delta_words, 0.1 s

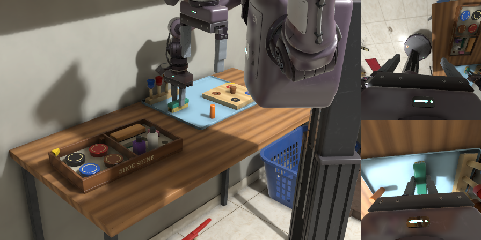R -2 693 1559, 0 100 0, -70 0 71, 28. L 51 315 940, 0 100 0, -56 0 83, 110. Base. Camera 734, 0 44 90, 100 -1 0

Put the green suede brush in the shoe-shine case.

R left 3 up 19 near 3 tipaway 0 close 28 L right 0 tipaway 0
